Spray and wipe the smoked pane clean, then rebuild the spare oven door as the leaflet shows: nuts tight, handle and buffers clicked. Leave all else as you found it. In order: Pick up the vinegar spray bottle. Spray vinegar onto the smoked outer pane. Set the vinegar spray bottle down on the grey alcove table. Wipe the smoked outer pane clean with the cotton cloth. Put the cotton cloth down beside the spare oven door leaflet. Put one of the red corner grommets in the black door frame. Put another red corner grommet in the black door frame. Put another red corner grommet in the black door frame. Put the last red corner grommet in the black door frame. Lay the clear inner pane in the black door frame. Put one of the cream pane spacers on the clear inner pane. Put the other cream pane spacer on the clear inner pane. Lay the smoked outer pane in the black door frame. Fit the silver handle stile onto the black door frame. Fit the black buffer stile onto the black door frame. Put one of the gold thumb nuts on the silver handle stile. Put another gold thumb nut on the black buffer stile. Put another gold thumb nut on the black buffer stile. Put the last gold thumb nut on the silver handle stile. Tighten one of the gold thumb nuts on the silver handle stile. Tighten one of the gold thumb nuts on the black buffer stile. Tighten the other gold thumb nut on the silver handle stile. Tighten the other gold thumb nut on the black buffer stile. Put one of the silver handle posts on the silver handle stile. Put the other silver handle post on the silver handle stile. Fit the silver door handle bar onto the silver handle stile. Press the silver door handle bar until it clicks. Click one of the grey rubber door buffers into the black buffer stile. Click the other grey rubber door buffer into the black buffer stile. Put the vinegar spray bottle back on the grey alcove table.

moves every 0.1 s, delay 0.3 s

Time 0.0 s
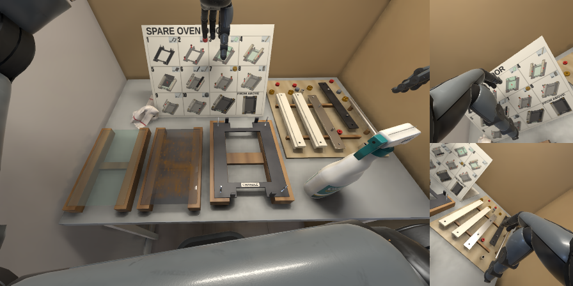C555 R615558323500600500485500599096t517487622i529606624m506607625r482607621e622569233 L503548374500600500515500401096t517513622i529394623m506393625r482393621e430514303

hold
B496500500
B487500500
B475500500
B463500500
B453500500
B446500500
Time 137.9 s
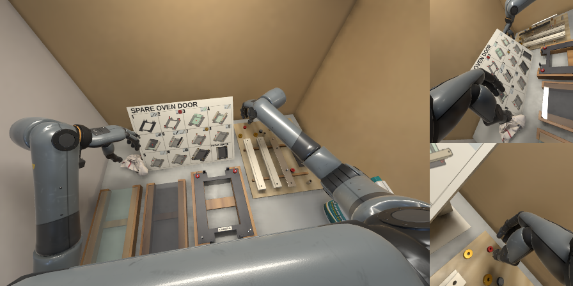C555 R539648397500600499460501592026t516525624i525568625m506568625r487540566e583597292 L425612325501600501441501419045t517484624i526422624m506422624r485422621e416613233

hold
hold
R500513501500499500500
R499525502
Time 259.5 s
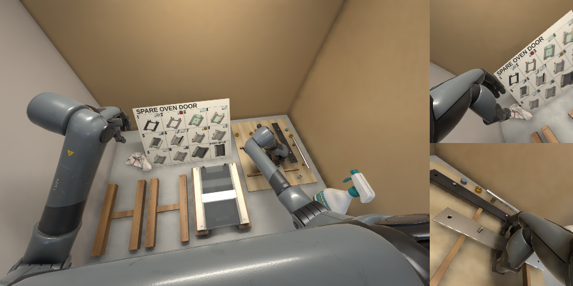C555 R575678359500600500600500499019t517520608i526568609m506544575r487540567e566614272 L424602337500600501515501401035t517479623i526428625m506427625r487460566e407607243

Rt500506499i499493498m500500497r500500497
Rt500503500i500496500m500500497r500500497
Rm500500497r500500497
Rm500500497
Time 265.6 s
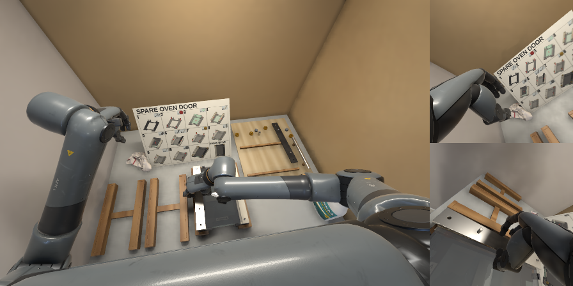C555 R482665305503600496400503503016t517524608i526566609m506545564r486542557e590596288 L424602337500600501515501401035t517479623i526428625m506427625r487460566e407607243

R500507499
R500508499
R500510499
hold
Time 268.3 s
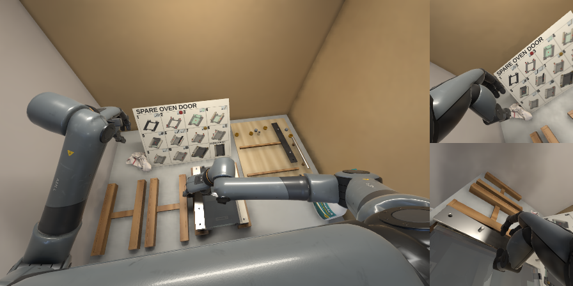C555 R481666306502600497400502503016t517524607i526567608m506545563r486542557e589597288 L423602337500600501515501401035t517479623i526428625m506427625r487460566e406607244

R500501500
R500498500
R501498500500499501500
R502499500500498501500
hold
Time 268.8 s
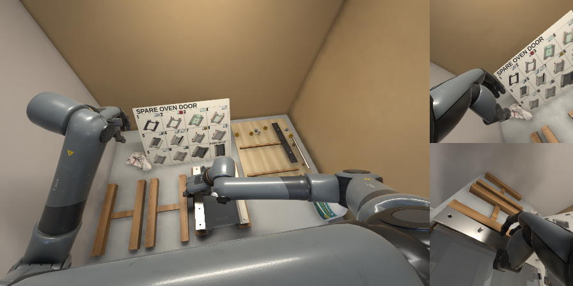C555 R482666305503600496400503503015t517524608i526566609m506545563r486542557e589596288 L424602337500600501515501401035t517479623i526428625m506427625r487460566e407607243

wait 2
R500501500
R500502500
R500504500
R500505500
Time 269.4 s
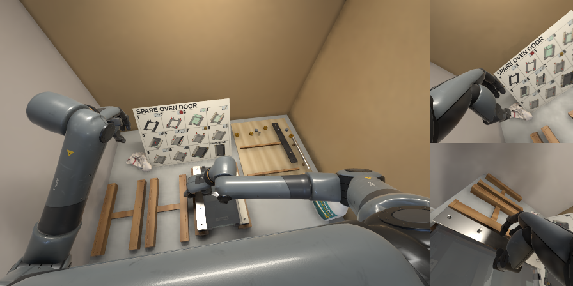C555 R482665305502600496400502502015t517524608i526566609m506545563r486542557e590596289 L424602337500600501515501401035t517479623i526428625m506427625r487460566e407607243

R500499500
R500499500
hold
hold
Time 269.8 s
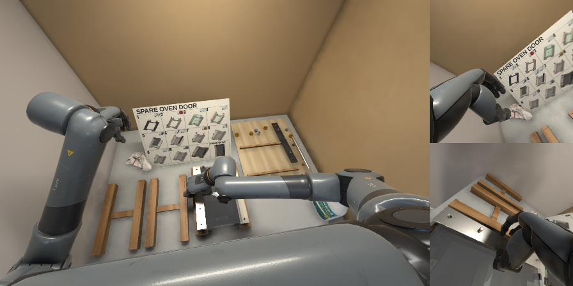C555 R482666306502600496400502502015t517524608i526566609m506545563r486542557e589596289 L424602337500600501515501401035t517479623i526428625m506427625r487460566e407607244

hold
hold
R500500500
R500501500
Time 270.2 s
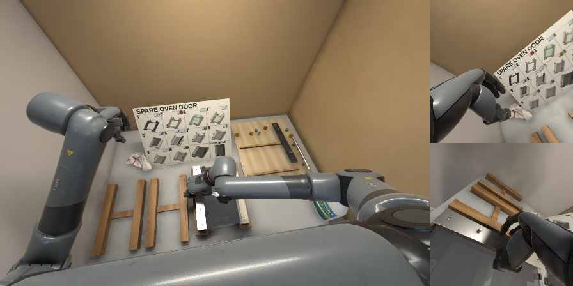C555 R482666305502600496400502502015t517524608i526566609m506545563r486542557e590596288 L424602337500600501515501401035t517479623i526428625m506427625r487460566e407607243

hold
R500501500
R500502500
R500502500
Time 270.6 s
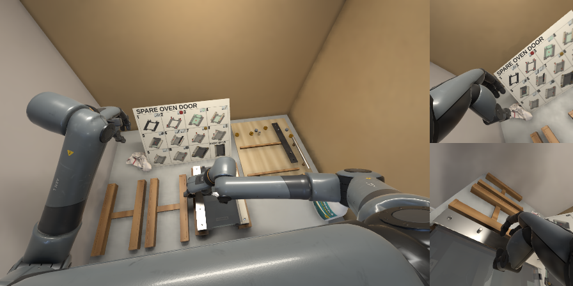C555 R482666305502600496400502502015t517524608i526566609m506545563r486542557e590596288 L424602337500600501515501401035t517479623i526428625m506427625r487460566e407607243

R500502500
hold
R500501500
R500501500
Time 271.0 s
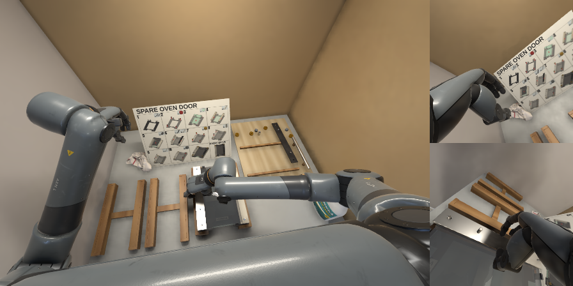C555 R482667305502600496400502502015t517524608i526566609m506545563r486542557e589596288 L424602337500600501515501401035t517479623i526428625m506427625r487460566e407607243

R500501500
hold
hold
R500500499
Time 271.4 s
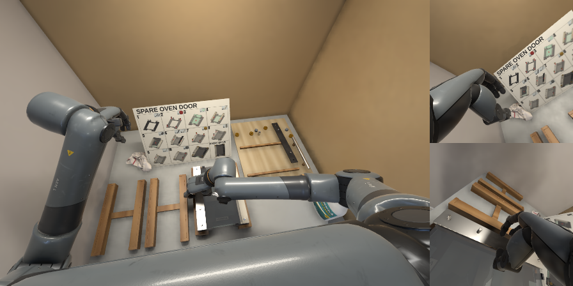C555 R482668305502600496400502502015t517524608i526566609m506545563r486542557e589596288 L424602337500600501515501401035t517479623i526428625m506427625r487460566e407607243

hold
R500501500
R500501500
hold
R500501500
hold
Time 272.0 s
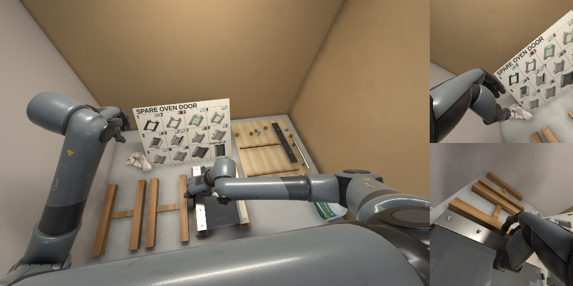C555 R482668305502600496400502502015t517524608i526566609m506545563r486542557e589596288 L424602337500600501515501401035t517479623i526428625m506427625r487460566e407607243

hold
R500502500t501504498i500496498
Rt500501500i500499500
Rt500499500i500501500
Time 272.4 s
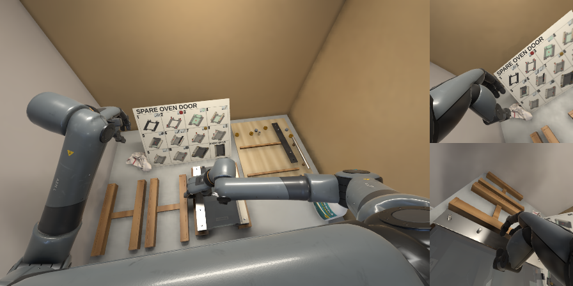C555 R482668305502600496400502502015t517524608i526567609m506545563r486542557e589597288 L424602337500600501515501401035t517479623i526428625m506427625r487460566e407607243

R500501500t500498500i500501500
Rt500497500i500502500
Rt500496500i500503500
Rt500494500i501508500m500499503r500499503
